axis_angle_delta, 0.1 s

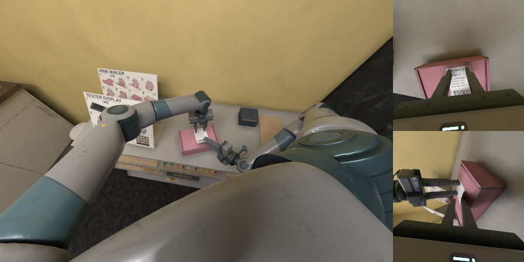R 417 -242 973, 90 29 -32, -34 2 -94, 18. L 511 -249 958, 3 -1 -100, -23 -97 0, 44. Base. Head -26 57. Camera 116 -33 1649, 48 -23 -84, -44 -90 0

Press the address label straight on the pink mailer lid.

right position: -1.4 -0.5 0.6
left position: 0.0 0.1 -0.4; rotation: 0.96 -0.12 0.24 0.2; gripper: 4.4
